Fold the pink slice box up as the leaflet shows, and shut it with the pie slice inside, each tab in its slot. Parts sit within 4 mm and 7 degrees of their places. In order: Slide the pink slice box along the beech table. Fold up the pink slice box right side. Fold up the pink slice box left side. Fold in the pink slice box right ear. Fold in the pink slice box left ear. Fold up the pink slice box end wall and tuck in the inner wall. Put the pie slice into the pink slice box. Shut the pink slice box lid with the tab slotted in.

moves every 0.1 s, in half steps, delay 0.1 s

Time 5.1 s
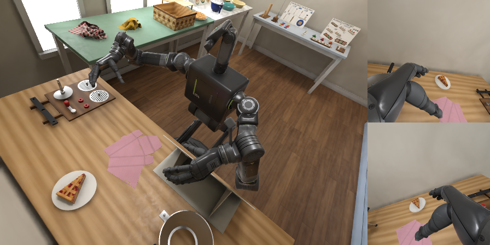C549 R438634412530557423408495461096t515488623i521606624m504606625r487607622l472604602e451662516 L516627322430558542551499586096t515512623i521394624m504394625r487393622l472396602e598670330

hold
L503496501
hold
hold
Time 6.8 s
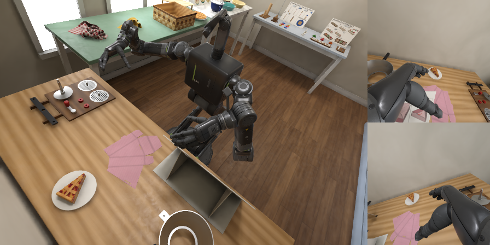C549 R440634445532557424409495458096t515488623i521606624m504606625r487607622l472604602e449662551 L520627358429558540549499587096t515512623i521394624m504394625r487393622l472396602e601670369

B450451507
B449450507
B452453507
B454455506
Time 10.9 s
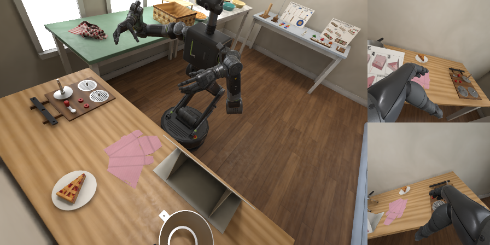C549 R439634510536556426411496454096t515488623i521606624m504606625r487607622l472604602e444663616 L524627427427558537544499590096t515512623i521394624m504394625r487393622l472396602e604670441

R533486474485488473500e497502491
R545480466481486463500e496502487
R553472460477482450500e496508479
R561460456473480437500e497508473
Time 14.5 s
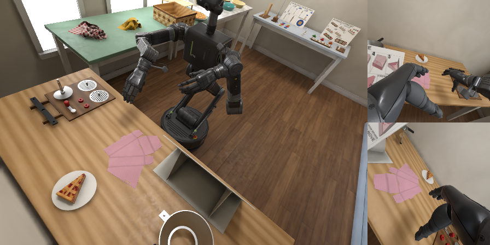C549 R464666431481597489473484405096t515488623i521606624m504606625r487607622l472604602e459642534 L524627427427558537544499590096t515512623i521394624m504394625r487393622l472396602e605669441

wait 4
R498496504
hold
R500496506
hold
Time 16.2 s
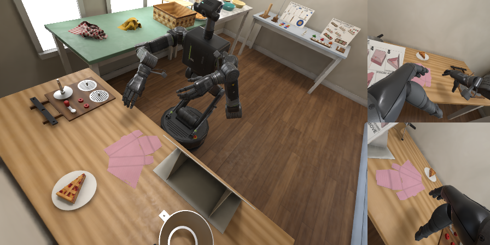C549 R463676431481598489473485405096t515488623i521606624m504606625r487607622l472604602e459659531 L524637426428558537544498590096t515512623i521394624m504394625r487393622l472396602e606678440

R500538503e495568483 L501538504e502544484
R500542503e495574483 L501542504e502546484
R500542503e496574482 L500542503e500546483
R503542503e496574482 L500542503e500544483
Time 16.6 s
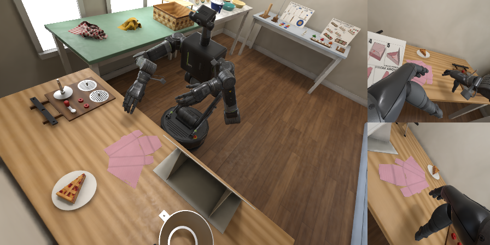C549 R463686431481598490473485405096t515488623i521606624m504606625r487607622l472604602e458674528 L524647426428558537544498590096t515512623i521394624m504394625r487393622l472396602e607688437

R501538504e498574480 L501538504e502542482
R501530504e499572476 L501532507e503536480
R501516504499500501500e499562473 L503518509499500501500e499526476
R501500504e505538479 L503502509e502510484
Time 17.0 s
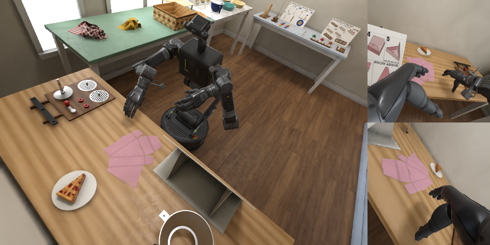C549 R463694431481598489473485405096t515488623i521606624m504606625r487607622l472604602e457689524 L524655426428558537544498590096t515512623i521394624m504394625r487393622l472396602e608696433

R501492504499500501500e506516489
L503492506
hold
hold
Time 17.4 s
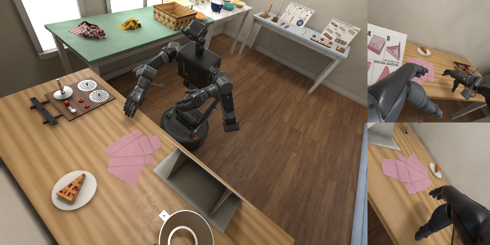C549 R464694431481597488473483405096t515488623i521606624m504606625r487607622l472604602e458694522 L524655427427558536544499590096t515512623i521394624m504394625r487393622l472396602e608697431

hold
R500500503 Lt505497501i500497499m500499500
Lt534476501i501487494m500492499r500497499
Lt557446489i503478488m500478495r499488496l498496497
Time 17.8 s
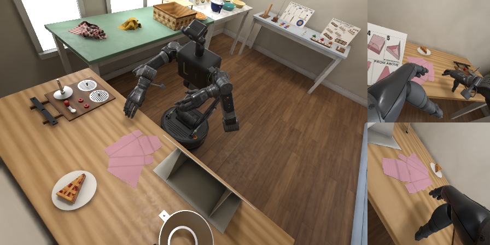C549 R464694431481597489473484405096t515488623i521606624m504606625r487607622l472604602e458694522 L524656427427558537544498590096t516511623i521394624m504394625r487393622l472396602e608697431

Lt552421469i505469477m500465486r497476488l494493495
L500498503t514413454m500469484r496473484l491487489
Lt484435462m500481487r497481487l491485486
Lm501490491r498490492l494489489
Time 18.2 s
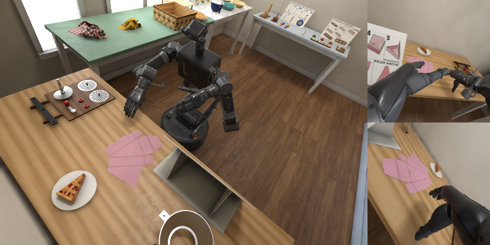C549 R464694431481597489473484405096t515488623i521606624m504606625r487607622l472604602e458694522 L524656427427558537544498590055t581431595i525365606m504359613r485370611l467391599e608697431

Lt485488494i501495495m501493493r499492492
Lt493496499l498496495
Rt505503501i500503499 Ll498495494
Rt534524502i501513494m500508499r500503499 Li500497496
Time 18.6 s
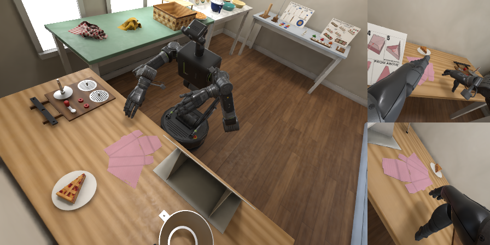C549 R464694431481597489473484405096t515488623i521606624m504606625r487607622l472604602e458694522 L524656427427558537544498590029t557397575i526359601m505347603r483356599l462382591e608697431

Rt557554489i503522488m500522495r499512496l498504497 Lt501500500i500496495
Rt552579469i505531477m500535486r497524488l494507495
Rt514587454i504525480m500531484r496527484l491513489 Lt499499500i500498497
Rt484565462m501519487r497519487l491515486 Lt497499500i501498497
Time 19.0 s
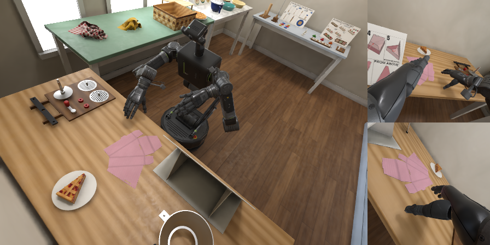C549 R464694431481597489473484405076t574538613i524627613m504629620r486620617l470606601e458694522 L524656427427558537544498590030t557397575i526356597m505347602r483355598l460379588e608697431

Ri501506494m501510491r498510492l494511489 Lt498499500
Rt485512494i501503496m500507493r499508492 Li500498498
Rt493504499i501503496l498504496 Lt501500500i500498498
R499506496l498505494 L493508498493504496500t501500500i500498497
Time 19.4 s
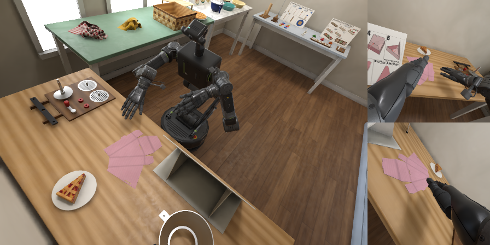C549 R464694431481597489473484405029t559602575i526642599m505651604r483641602l462618591e458694522 L524656427427558537544498590029t555396575i527356597m505347602r483355598l460379588e608697431

R499522482i500501499 L482528490482512490500t501500500
R499536470500498500500t499501499 L474546481474518484500t501500500
R498540466t501500499 L470552477469520482500t502500500
R497540467499498501500 L471550475469520482500t501500500i500498498
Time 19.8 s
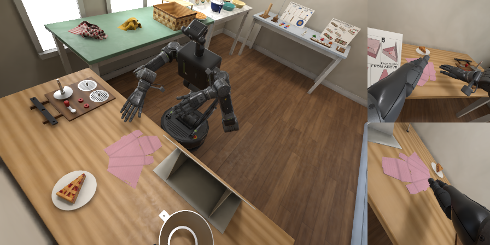C549 R464698428481598489473484405030t556604575i527644596m504653602r483644598l460621588e459695521 L522661425434566535550504586030t557397575i527357598m505347602r483355598l460379588e608698431

R498538469499498501500t501500500 L471548475469520482500
R498540469t499500500 L471546472469520482500t499499500i500498497l501500500
R497540467499498499500 L471546472469520482500t498499500i500499499l501500500
R497540467t500500499e517500489 L471546469469520482500i500501501
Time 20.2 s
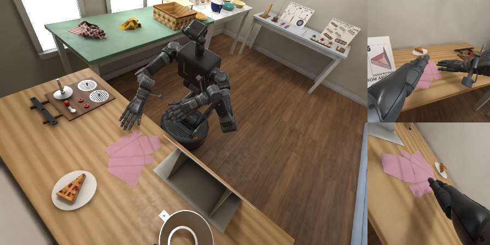C549 R463706421480597489475484405030t557603574i527644597m504653602r483644598l460621588e462697519 L516672419448580529563514576031t557397574i527355596m505347602r483355598l460379588e605699431

R498538466499498501500t499501500e512490489 L471544469469520482500t499500500l499500500
R498528474499498501500t498501500e506486492 L470542468469520482500i500501501l499497496
R500516489e503492494 L470542468469520482500i500501500
Rt500499500 L468540467469520482500
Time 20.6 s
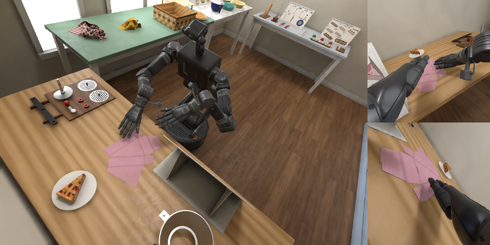C549 R463715414481597488476484404029t556604574i527644597m504653602r483644598l460621588e465696517 L511682412462591518575520563030t556396574i527356597m505347602r483355598l461380589e602699431

R500496503t501500500l501500500 L468536467468520484500
L468536464468520484500
L468534464469520482500
Rl499500500 L468534464471518484500
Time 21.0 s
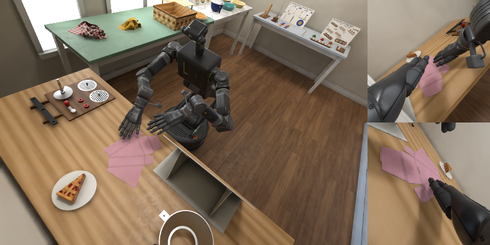C549 R463715413481597488476483404030t556604574i527644597m504653602r483644598l461620589e465696517 L505690404475597502586521547030t556397574i527357597m505347602r483355598l461379588e597698431

Rl499503496 L468534464472518485500
L468538464476516487500
L470540462481512488500
L471548464486508491500
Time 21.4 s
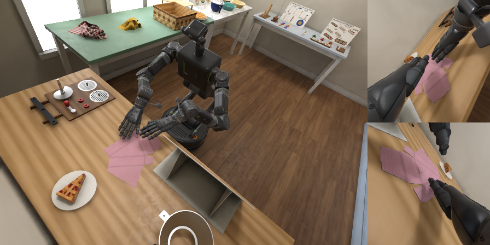C549 R463715413481597488476483404030t556604574i527644597m504653602r483644598l461621588e465696517 L500698395485598487593519532030t556397574i527357597m505347602r483355598l461379588e591697430

L473552462490504495500
L476556463494502500500
L477558464
L482546473
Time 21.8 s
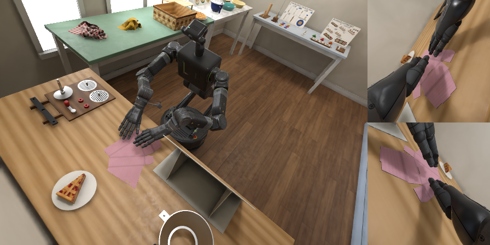C549 R463715413481597488476483404030t556604574i527644597m504653602r483644598l461621588e465696517 L494709387489598481595516527030t556397574i527357597m505347602r483355598l461379588e586699431

L490522487
hold
hold
hold
